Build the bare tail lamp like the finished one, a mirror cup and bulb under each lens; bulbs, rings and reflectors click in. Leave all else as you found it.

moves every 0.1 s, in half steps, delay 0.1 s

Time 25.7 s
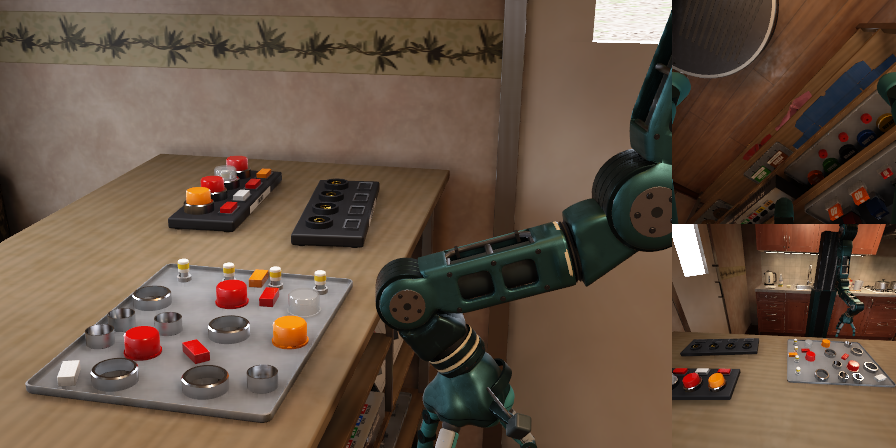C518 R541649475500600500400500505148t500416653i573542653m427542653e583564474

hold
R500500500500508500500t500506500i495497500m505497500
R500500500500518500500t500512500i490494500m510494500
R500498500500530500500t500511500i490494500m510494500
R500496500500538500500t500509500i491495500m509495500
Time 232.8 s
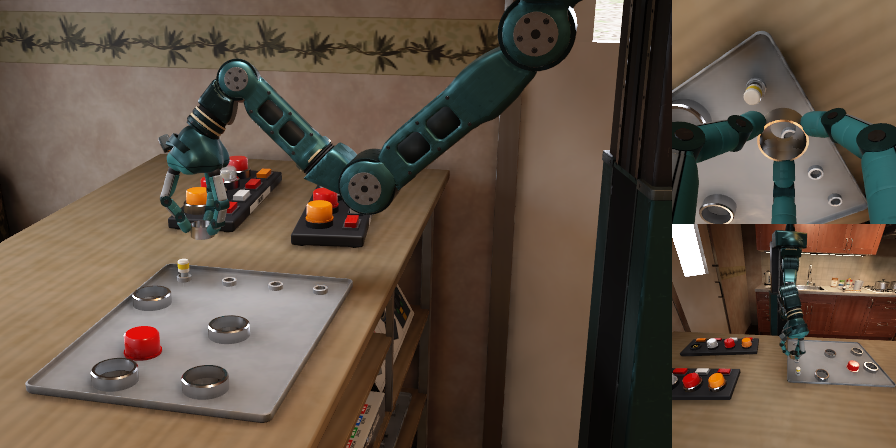C518 R449613609500600499597500524034t500475652i521512652m477513652e518594599

R547490603502528499500t500508497
R546492602502530499500
R546492602500530500500
R549492602500528500500
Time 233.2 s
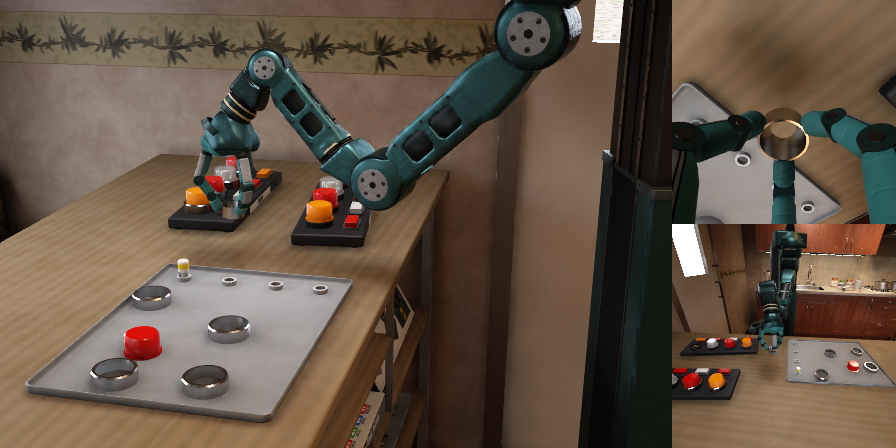C518 R459611631500600500600500503034t500475652i521512653m477514652e523595608

R548490605500528500500
R547490603502530499500
R546490602502530499500
R548492600502528499500
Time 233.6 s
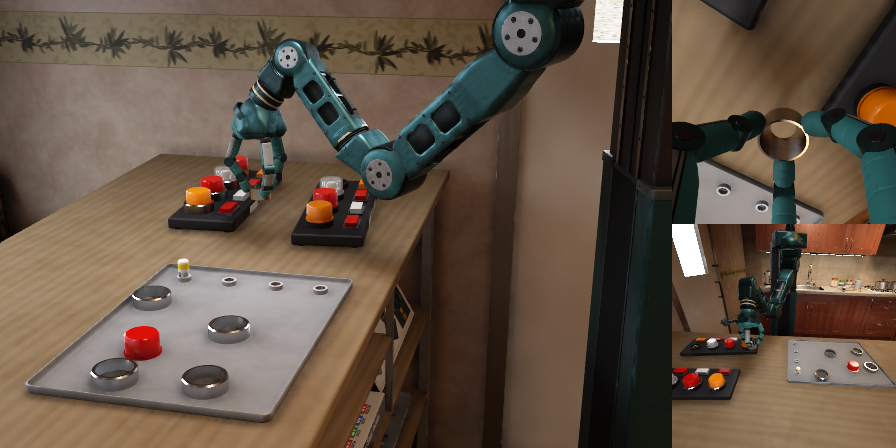C518 R469610653500600500598500481034t500475652i521512653m477514652e528593619

R549492602500526500500
R547490603500526500500
R547494603500526500500
R547498603502526499500m510494496
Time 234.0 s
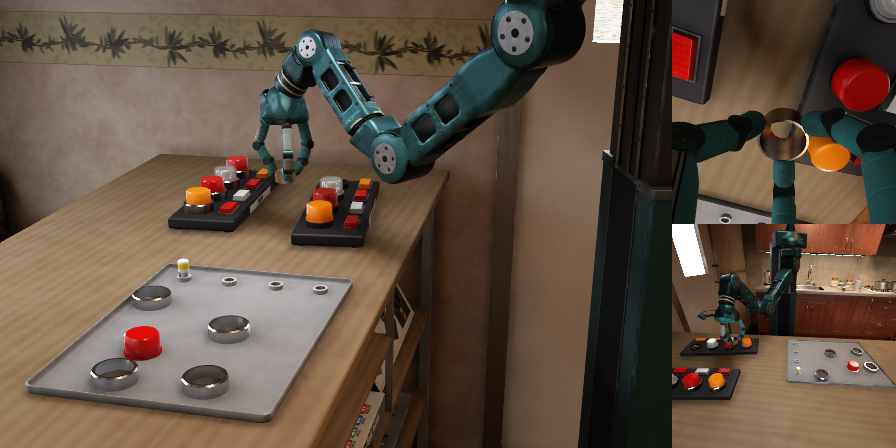C518 R479608675500600499592500462034t500475652i521512653m477514652e532589629

R548500600503526501500
R548498600503524501500t500509497i489493495m511493496
R549498602503522501500t500510496i487492494m512492495
R547500603500522500500t500511495i486492493m513492494
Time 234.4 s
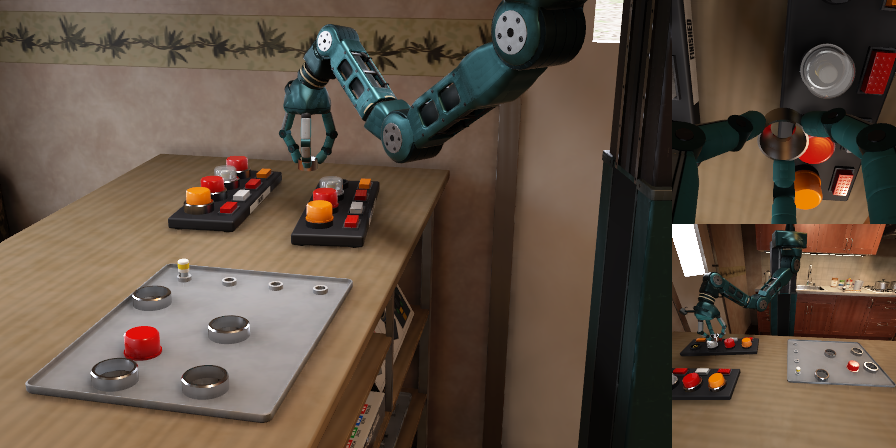C518 R489608696500600499584500445034t500475652i521512653m477513652e537583640

R545510600500522500500m513492494
R542522592503520501500t500511496m513492494
R532542570503514501500m513492494
R521558546503510501500
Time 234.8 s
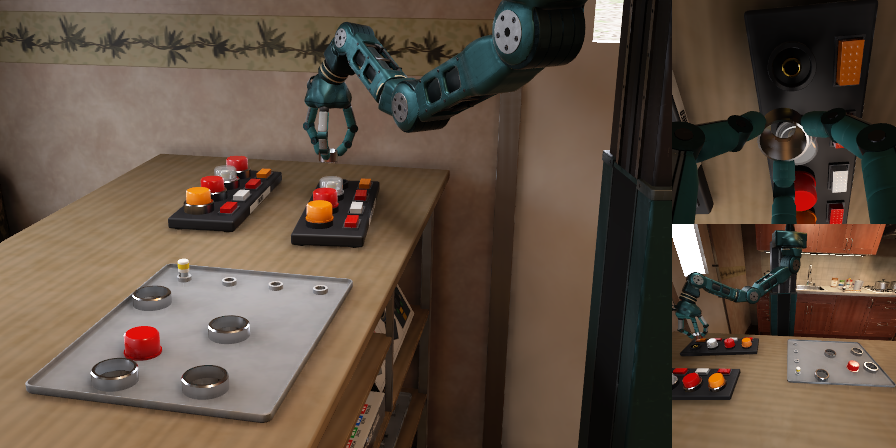C518 R499610718500600499574500433034t500475652i521512652m477513652e541572650

R510552522
R504536509
R501518502t500509497i488493495m511493496
Rt500507497i491494496m509494496
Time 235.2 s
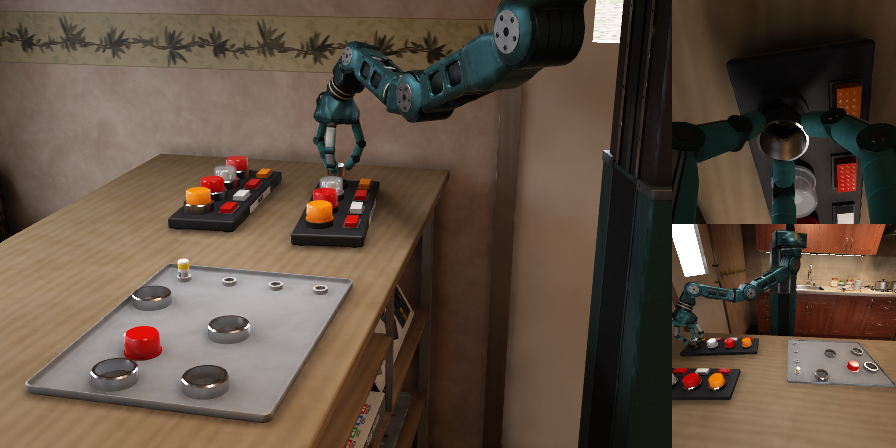C518 R502620724500600500571500430034t500475652i521512652m477513652e543569652

R499500498m509494496
Rt500508497m509494496
Rm509494496
hold
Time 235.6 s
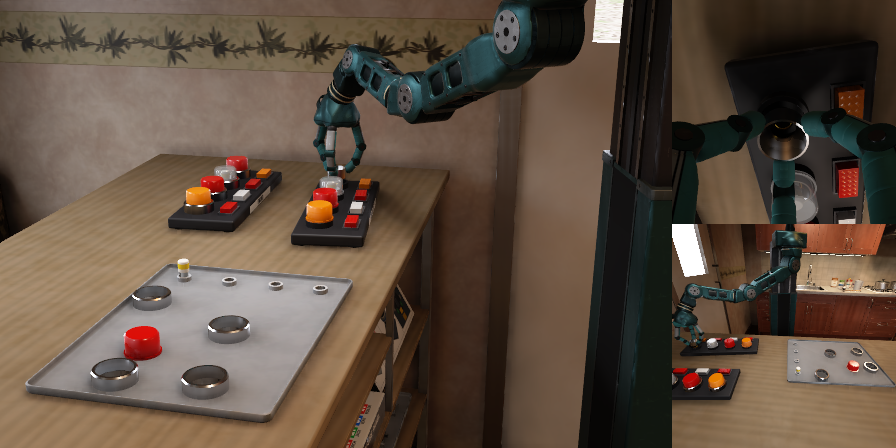C518 R502621724500600500571501430034t500475652i521512652m477513652e543570652

R500500500505500504500
R499504498514500507500
R501508497518500509500
R501510494516500509500i490493495m510494496
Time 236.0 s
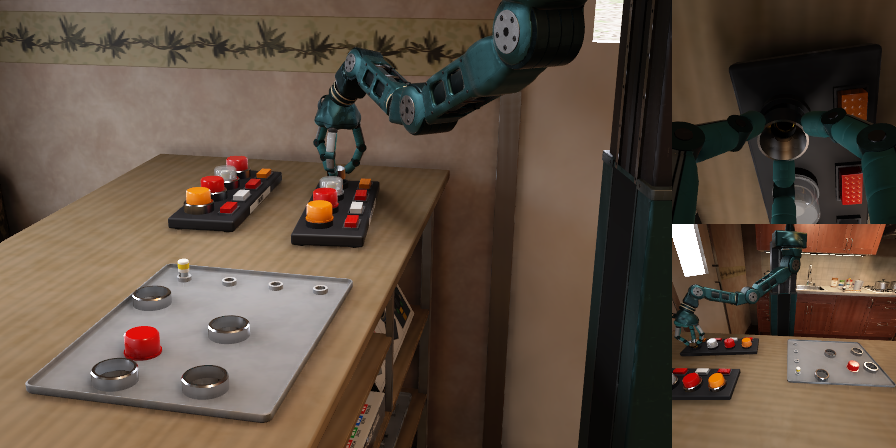C518 R502621724496600507571508430034t500475652i521512652m477513652e544574650

R504510495511500505500i490494496m509494496
R504508495
R502508496497500499500
R498510501491500497500
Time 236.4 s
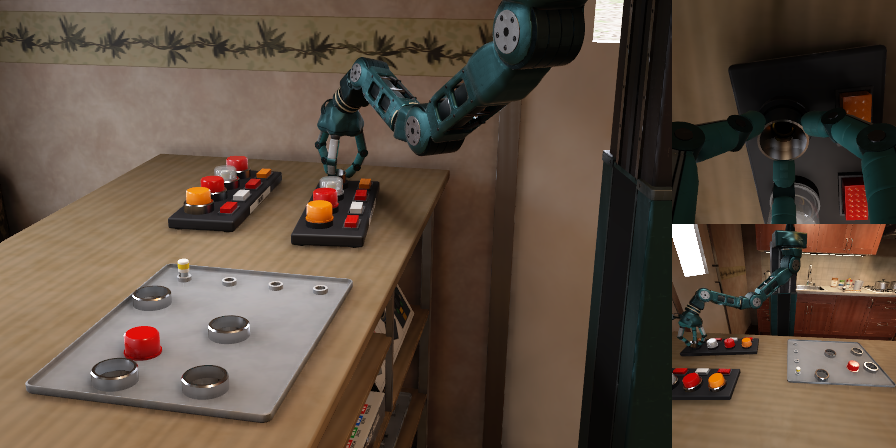C518 R503623724493599513571514431034t500475652i521512653m477513652e546583645

R496510505486500493500
R496508508481500489500
R497504507484500491500
hold
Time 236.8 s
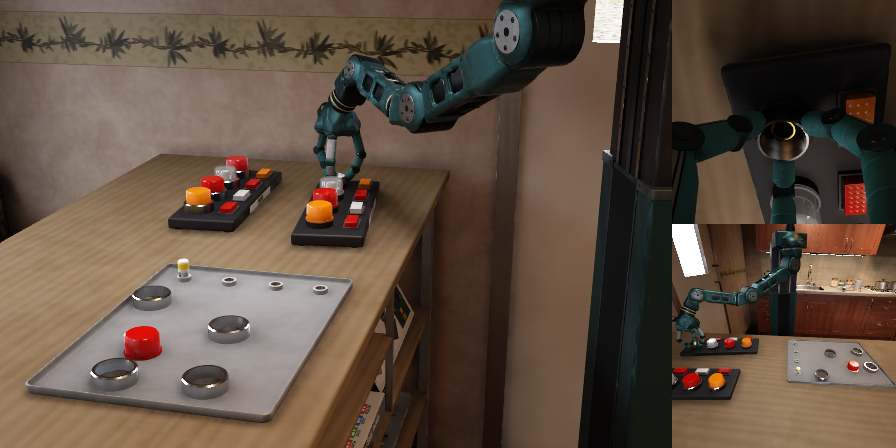C518 R502625724499600502571502430034t500475652i521512653m477513652e544574650

hold
hold
R499504498t500504499i495497498m504497498
Rt500501500i499500500m501500500
Rt500499500i501500500m499500500
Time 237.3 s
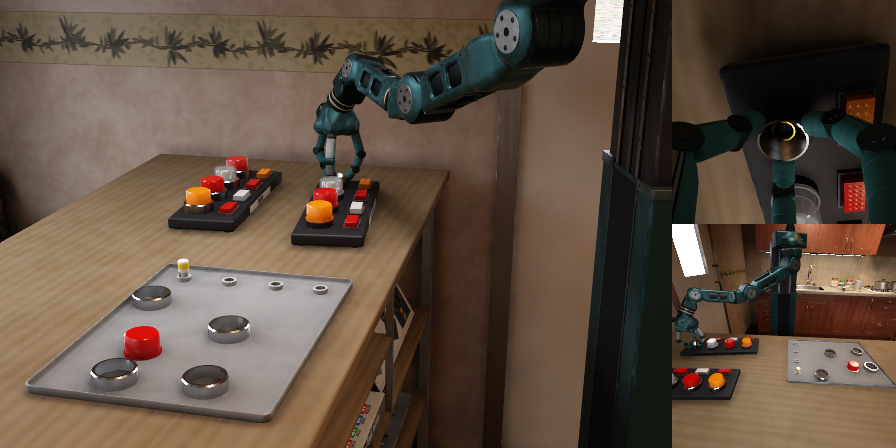C518 R502625724499600501571501430034t500475652i521512652m477514652e543570652

Rt500498500i502501500m499501500
Rt500498500i502501500m498501500
R502502499t500497499i503502500m497501500
R502496499t500496500i508504501m496503500
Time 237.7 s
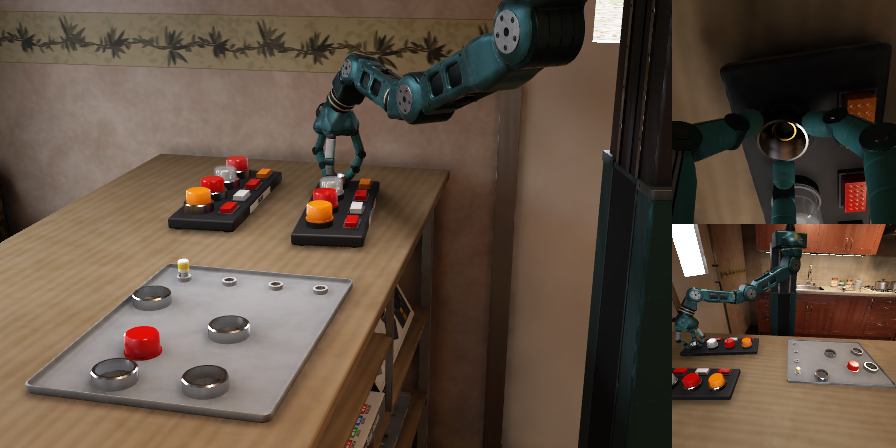C518 R502625724500600501571501430038t500472653i522513652m475515652e543570652

R500488500i509505501m497502500
R498476501i506504500m499501500
R499464498t500499500i501501500
R492450484500498500500t500499500
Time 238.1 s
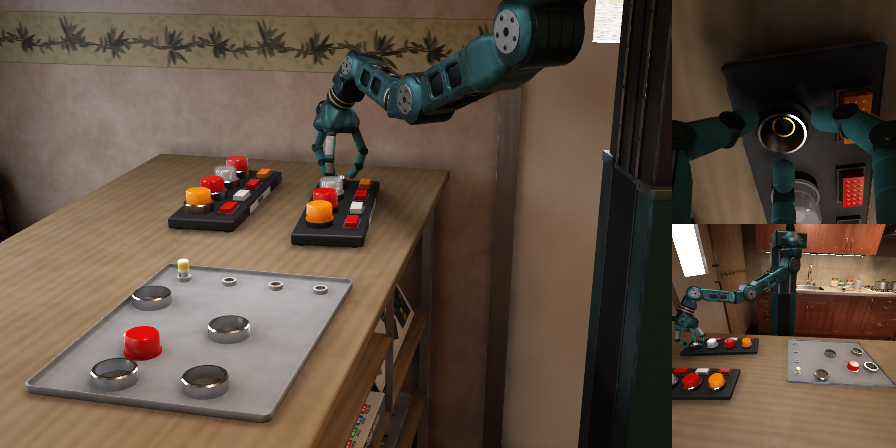C518 R502623724499600500571501430049t500469653i529517653m471517652e543570652

R482442466500492500500
R470452441499486498500
R459468419499482498500
R454484408499480498500
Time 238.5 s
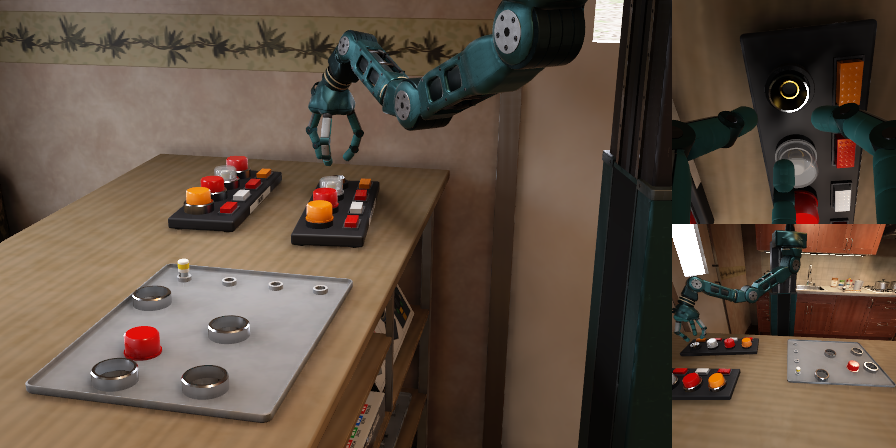C518 R499612718499600501575501434049t500468653i529516653m472516652e541573649

R451494405500478500500
R451500405498476501500
R450502403497476499500
R450502403497476499500
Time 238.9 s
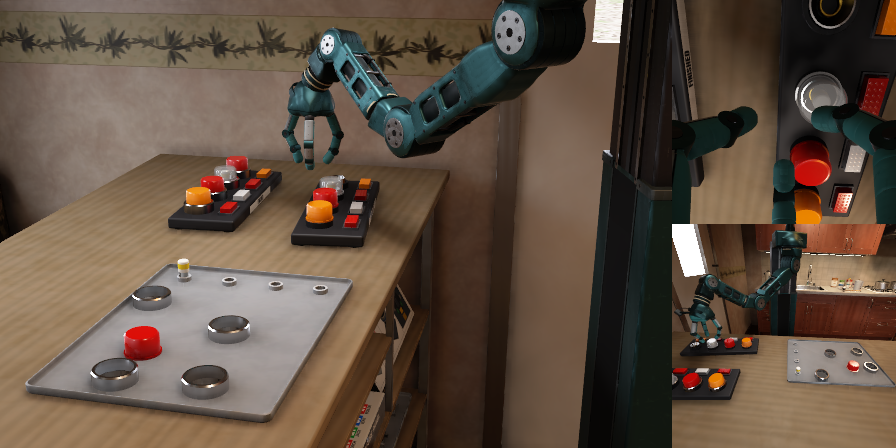C518 R488610698499600501584501446049t500468653i528516653m472516652e537583639

R451502405499476498500
R451504405500474500500
R450506406500474500500
R451506405497472499500
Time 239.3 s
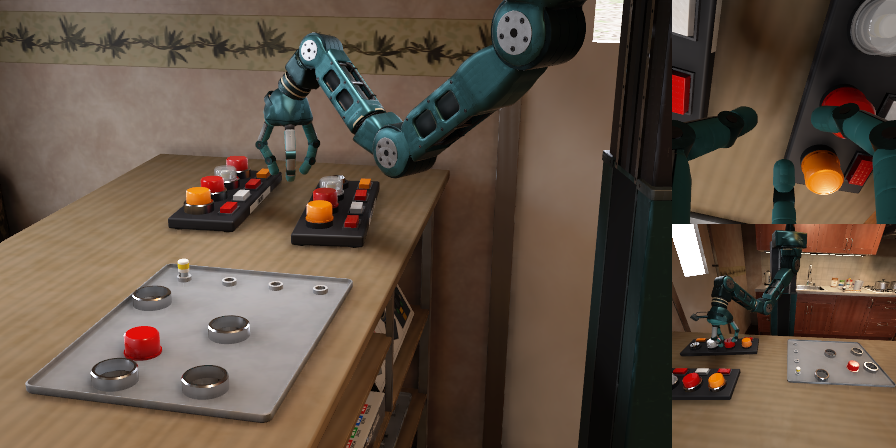C518 R478610677500600501593501462049t500468653i528516653m472516652e532589630

R451504405497472499500
R451504405500472500500
R451506405500474500500
R451506405498472501500
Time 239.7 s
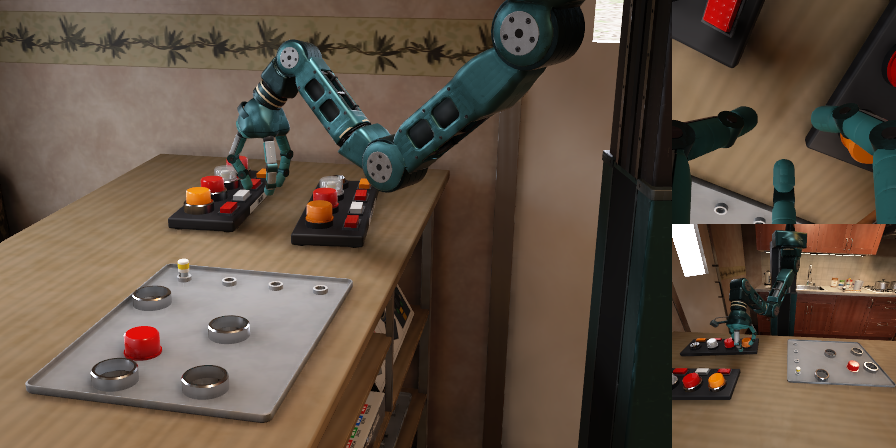C518 R468612657500600501598500482049t500468653i528516653m472516652e527592620

R451506405498472501500
R451506405500472500500
R451506405500472500500
R450506406500472500500
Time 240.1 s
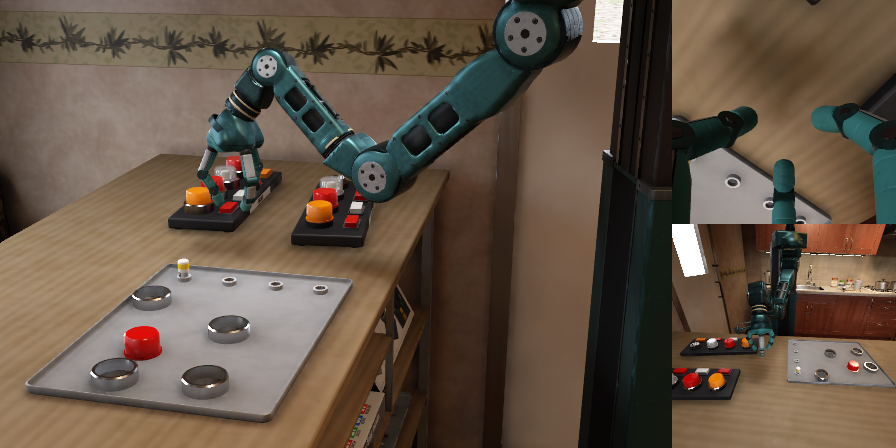C518 R457613637500600501600500502049t500468653i528516653m472516652e522593611

R451506408500472500500
R452506407498474501500
R452510407498474501500
R459520419500478500500
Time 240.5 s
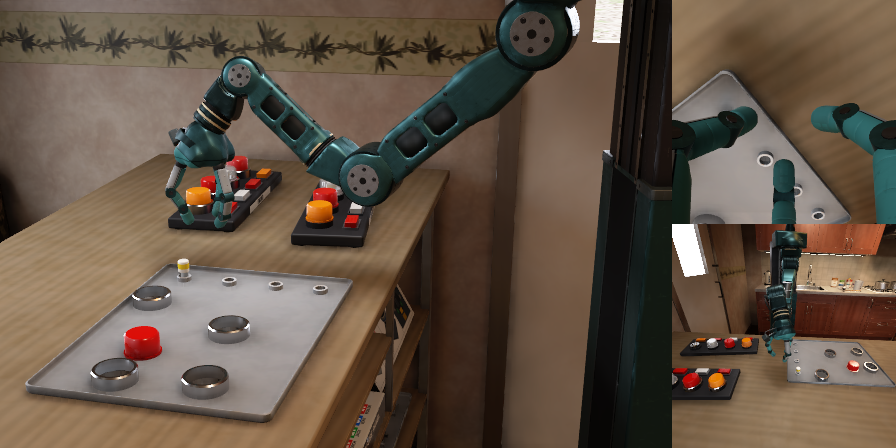C518 R447614617500600501597500523049t500468653i528516653m472516652e517592602

R467528436500482500500
R479528461498490501500
R491522482498494501500
R499514496
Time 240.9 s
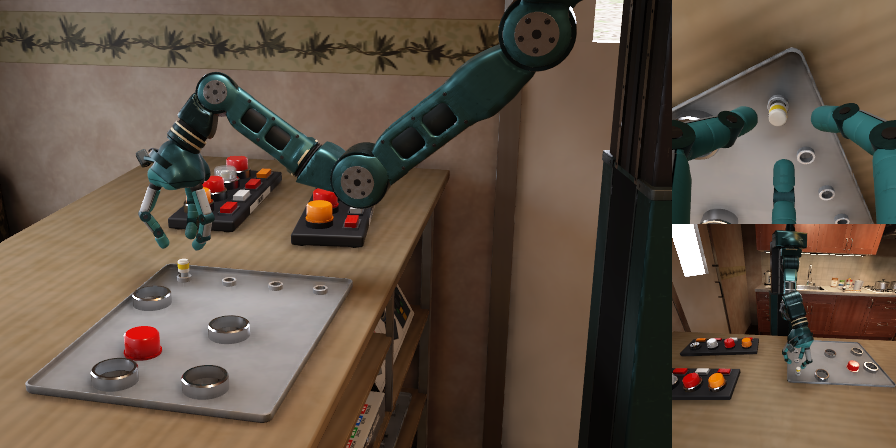C518 R440619603500600501594500535049t500468653i528516653m472516652e514591596

hold
R500500500
hold
Rt500503500i497499500m502499500
Rt500509500i493496500m507496500
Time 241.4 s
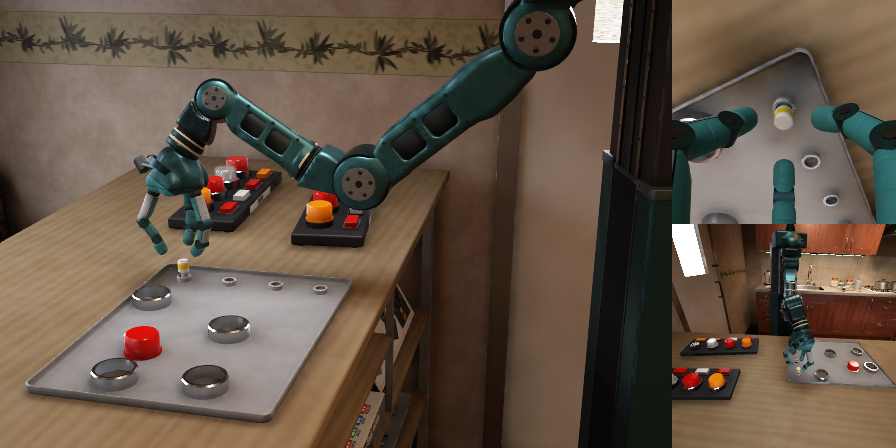C518 R439621602500600500593500536049t500468653i528516653m472516652e514591596

Rt500502500i498499500m501499500
Rt500505498i493496498m507496498
Rt500504500i497498500m503499500
Ri496498500m503498500
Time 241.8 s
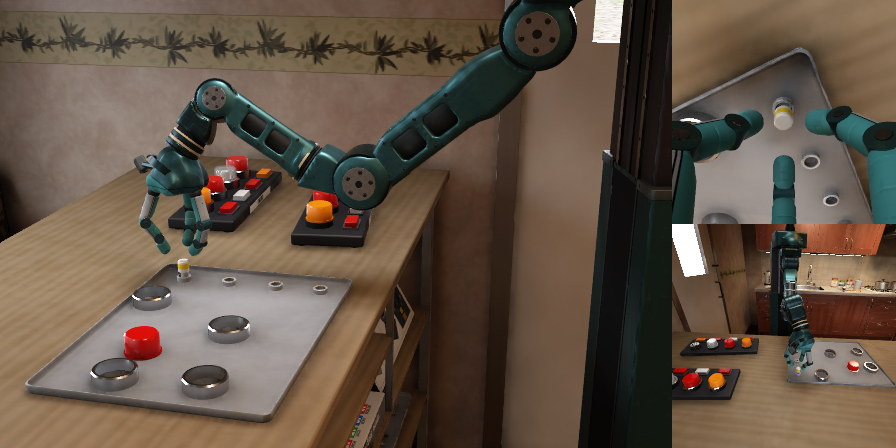C518 R439621602500600500593500536036t500474652i523513652m477513652e514591596

Rt500503501i497498501m502499501
Rt500501500i499499500m501500500
Rt500505498i493496497m506496498
Rt500501500i499500500m501499500
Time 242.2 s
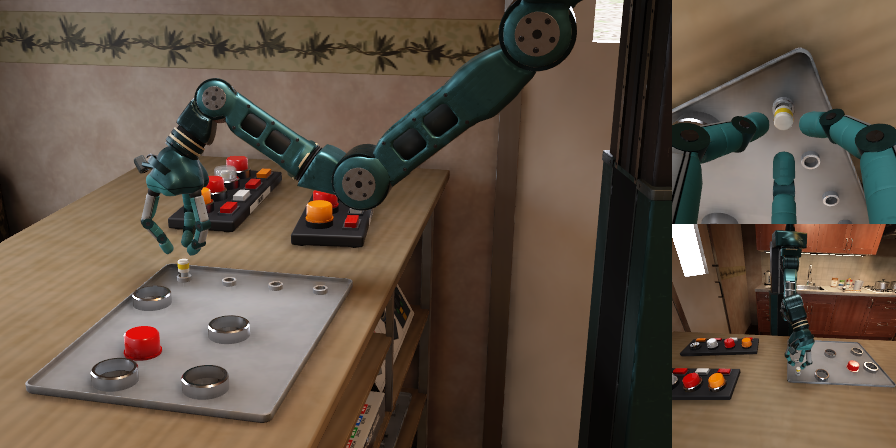C518 R439621602500600500593500536029t500478652i520511652m479512652e514591596

Rt500502499i497498499m502499499
R500510500t500498501i502501501m499500501
R500520500
R502526499i502501501
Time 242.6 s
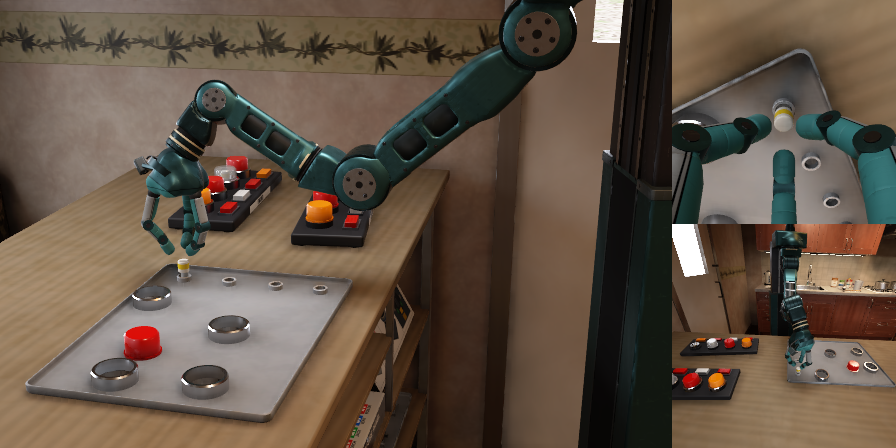C518 R439622602500600500593500536025t500479652i517510652m481511652e515591596

R500524500
R500520500
R500514500
R500510500
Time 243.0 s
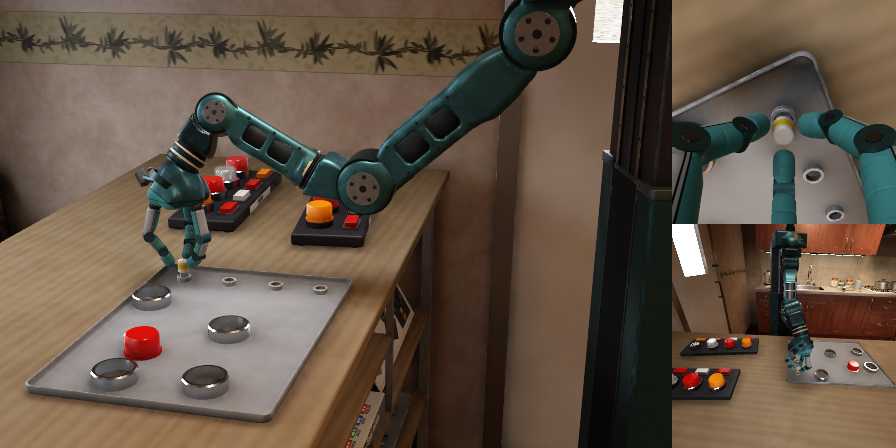C518 R440627602500600500593500536027t500479652i519511652m481511652e516593595

hold
hold
hold
Rt500505500i496498500m504498500
hold
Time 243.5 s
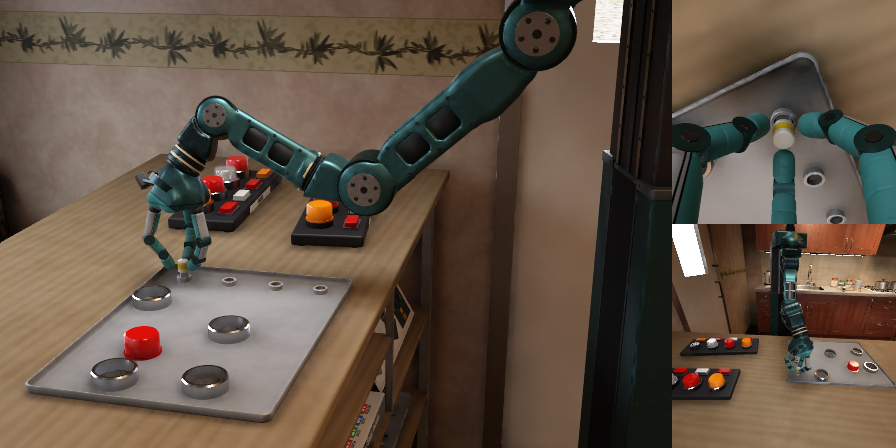C518 R439628602500600500593500536027t500479652i519511652m481511652e516593595

Rt500505500i496498500
Rt500505500i496497500m504498500
Rt500505500i496497500m504498500
Rt500505500i496497500m504498500
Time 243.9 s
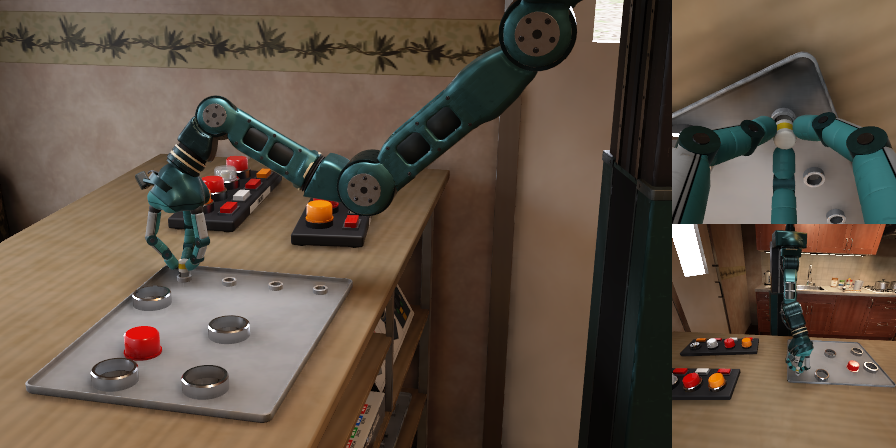C518 R440628602500600500593500536016t500485653i514508653m485509652e516593595

Rt500508496i490494494m510494495
Rt500523485i471483477m528484478
Rt500535472i459476457m541476458
Rt500537469i457475452m543475452
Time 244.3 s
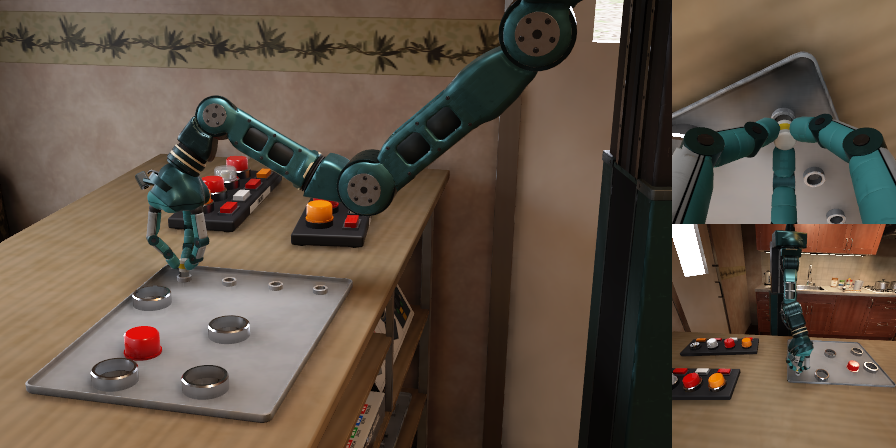C518 R439628602500600500593500536011t500487652i512507652m487508652e516593595

hold
Rt500536471i458476454
hold
hold
R500486500
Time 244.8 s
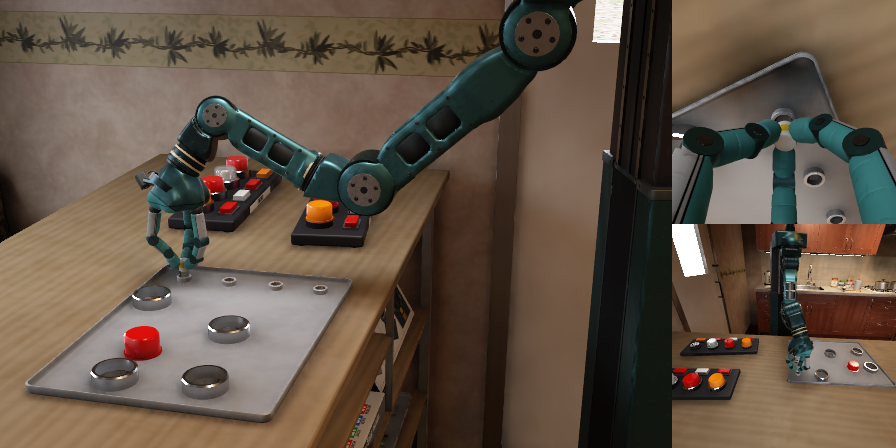C518 R439628602500600500593500536010t500488651i512507651m487507651e516593595

R501472502
R507462514500504500500
R515458531500510500500
R527460552500516500500
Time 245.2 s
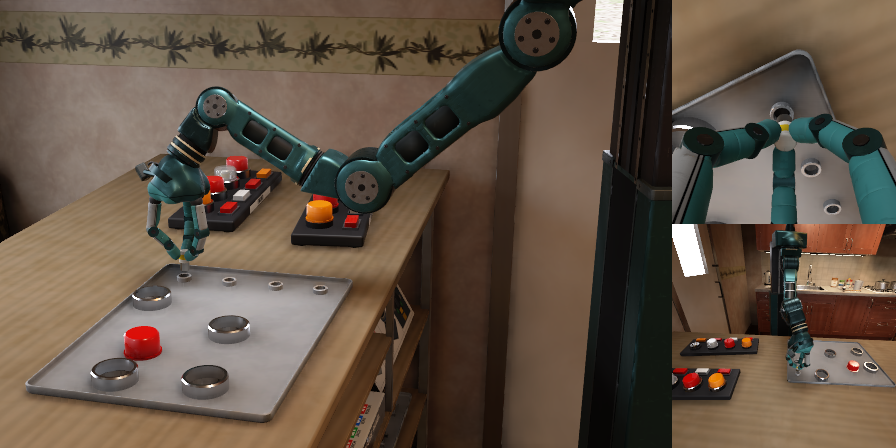C518 R440623603500600500594500535010t500488651i512507651m487507651e515592596

R536468572500522500500
R544476588500526500500
R550482597500530500500
R551486598499532498500
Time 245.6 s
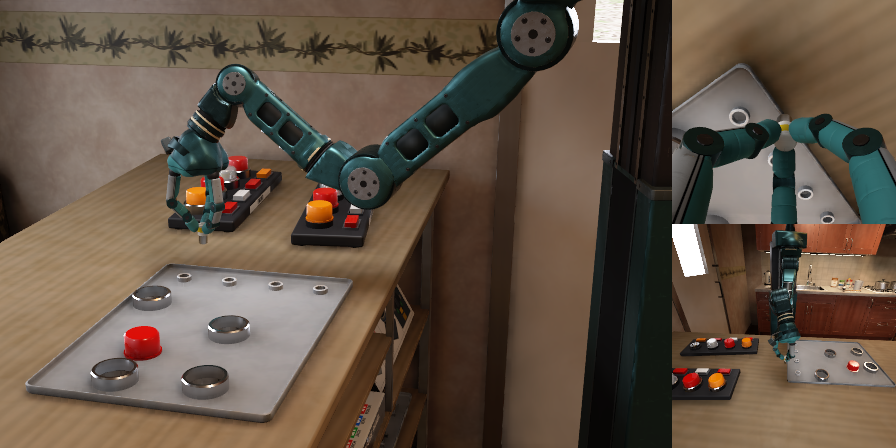C518 R447616618499600500598501521010t500489651i512507651m487508651e518593602

R551486598501532497500t500523481i457475453
R551484598502530499500t500495507
R551484598502532499500t500490513
R551486598500532500500t500492509
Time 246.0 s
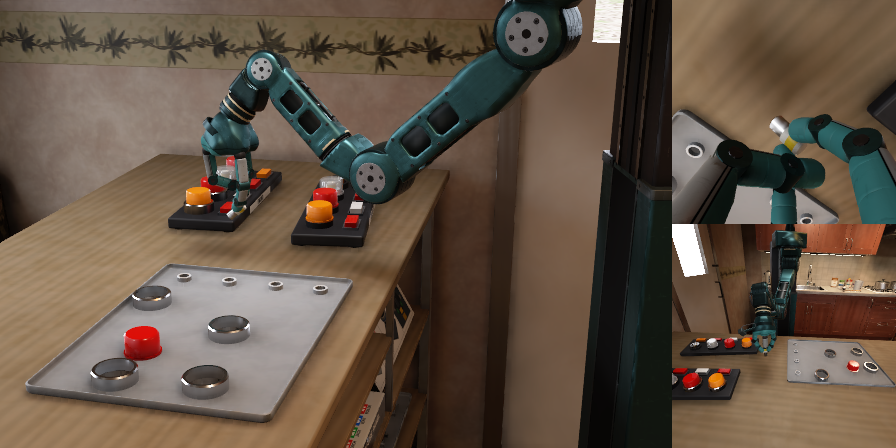C518 R458613639500600500600500498017t500522627i512507652m486508652e523593612

R549486595500530500500t500499500
R531490561500520500500t500503496
R510496522t500503497
R500500500502500499500t500501499
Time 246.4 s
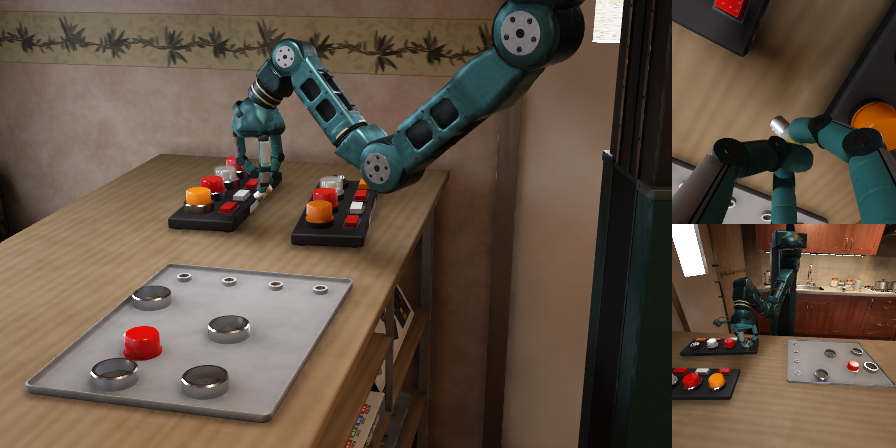C518 R468610657500600499597500477013t500515634i512507652m486508652e527592620

Rt500499501
hold
hold
R501502497501496497500
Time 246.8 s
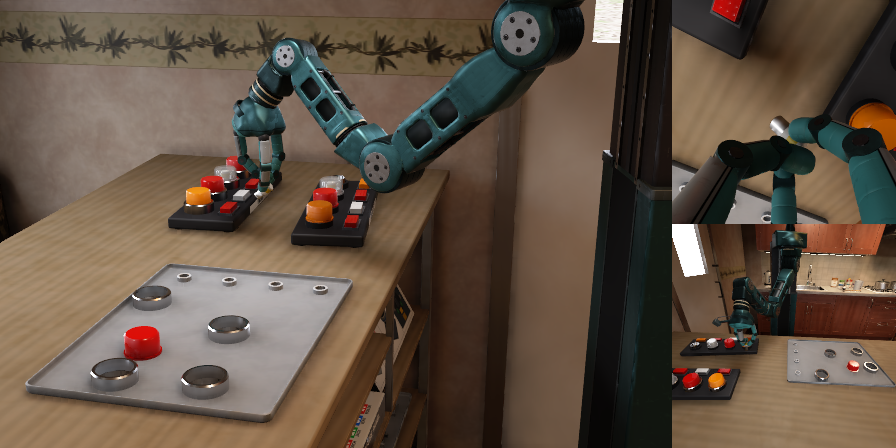C518 R467610657500600500597500477013t500516633i512507652m486508652e527592620

R497504492502492492500t500501500
R494506484504488488500
R493510478505484482500
R493514476506480479500
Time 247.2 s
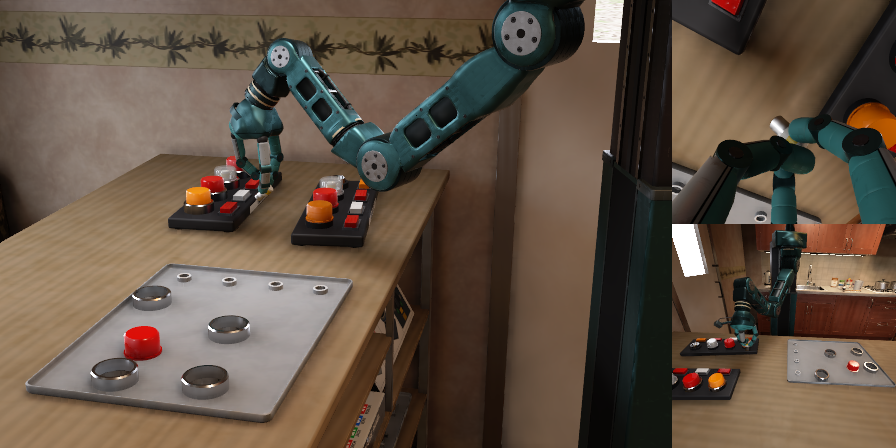C518 R467611656505600502598495482014t500516634i512507652m486508652e525591620

R492516474506476477500
R491518472508476476500
R491520472508476476500
R493520471507476474500
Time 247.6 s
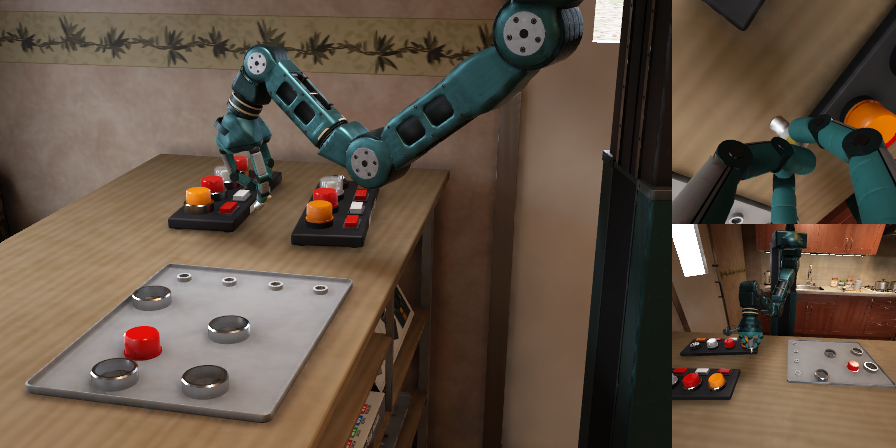C518 R466614650521597508598479498014t500517634i512507652m486508652e520588616

R493520471505476475500
R493522471506476477500
R493522471506476477500
R492522469508476476500
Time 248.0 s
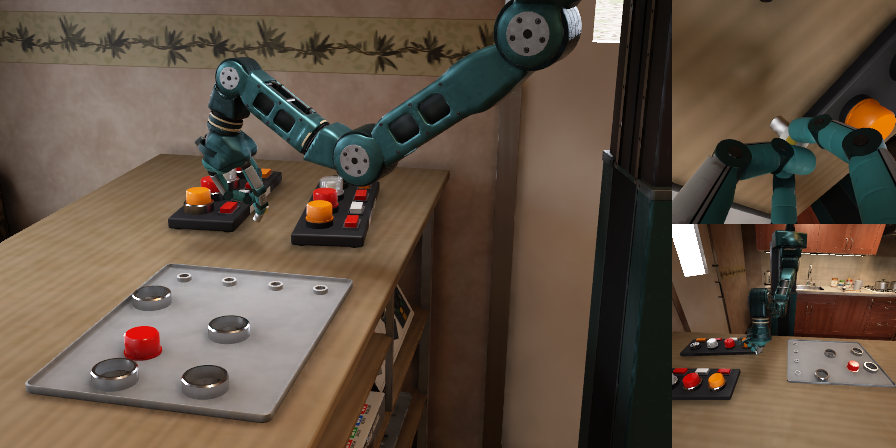C518 R465619645536592518591461513014t500517634i512507652m486508652e515586611

R492522469508476476500
R493524471507476474500
R493522471505476475500
R493524471506476477500
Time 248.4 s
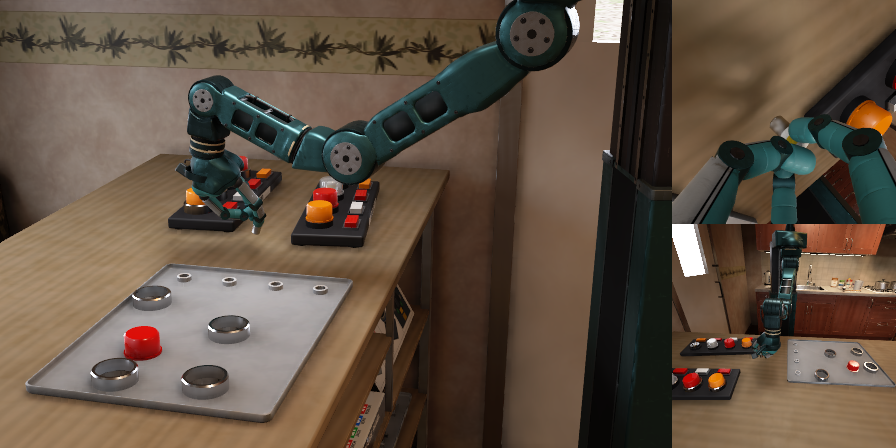C518 R464623639548582530579444526014t500517634i512507652m486508652e510583605

R494524473506476477500
R496522479507478478500
R497518488505480482500
R498514494503486486500
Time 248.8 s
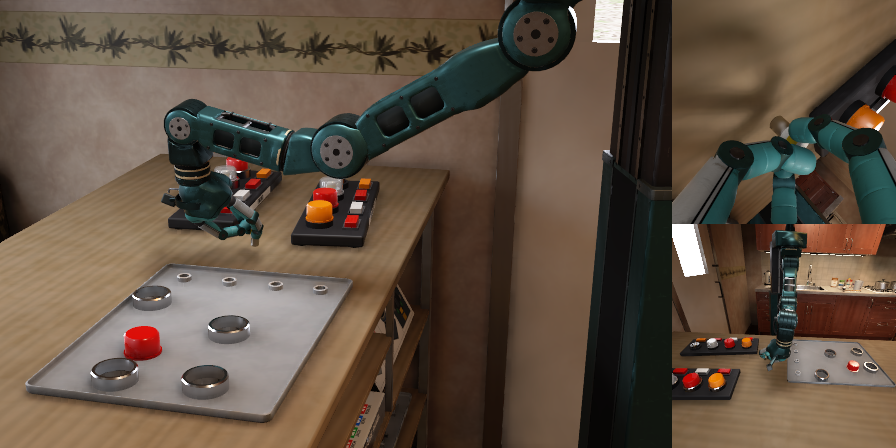C518 R463628634556571543562430535014t500517634i512507652m486508652e506579599

R499510498501490490500
R500504500501494494500
hold
hold
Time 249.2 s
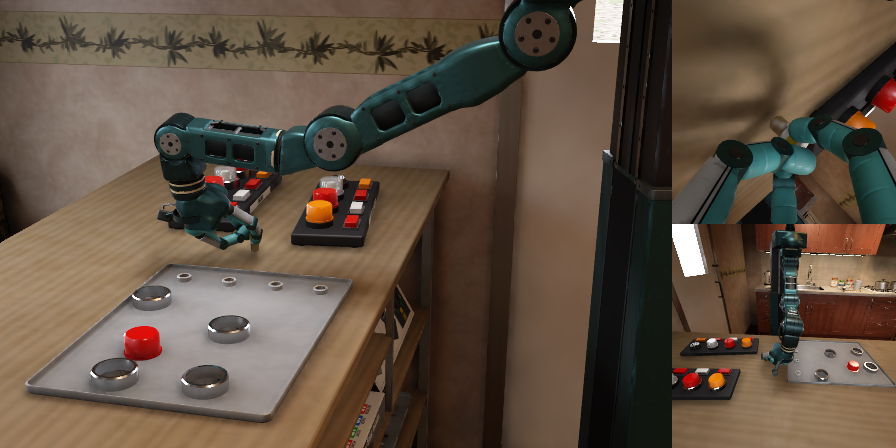C518 R463630633557566548553425539014t500517634i512507652m486508652e503576598

R500500500
hold
R500506500
R500510500
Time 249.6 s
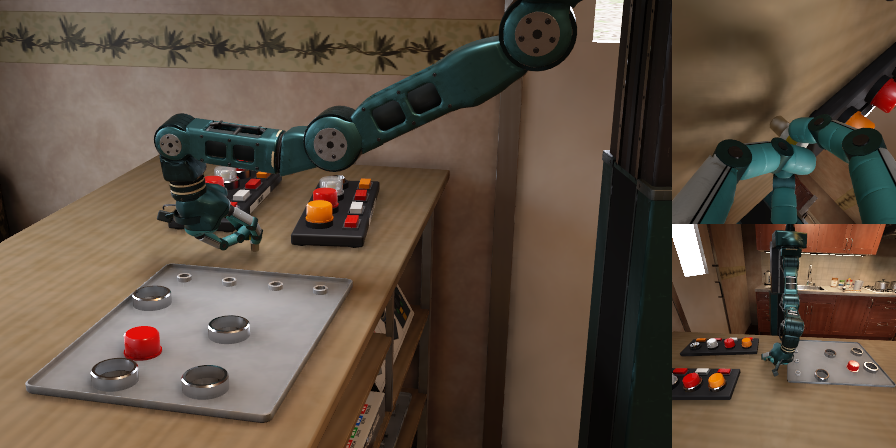C518 R463630633557566549553425539014t500517634i512507652m486508652e504576598

R500510500
R500506500
R500504500
R500504500
